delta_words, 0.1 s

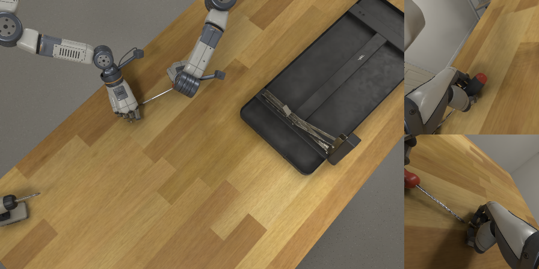R -265 1211 510, 1 100 0, 42 -1 -91, 5, tips 18 32 105, 18 61 106, 7 43 72, -10 40 64, -21 39 58. L -88 1184 596, -1 100 -1, 25 0 -97, 8, tips 15 -34 123, 23 -59 124, 3 -55 124, -13 -55 121, -27 -57 108. Camera 1205, -3 94 33, 100 3 0

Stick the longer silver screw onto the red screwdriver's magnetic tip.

R left 1 down 2 tipaway 0 open 2t500499501i499501501m500500500r500500500l500500500 L up 13 tipaway 1 tipright 3 close 8t501470486i497518493m501505498r501504498l501503499
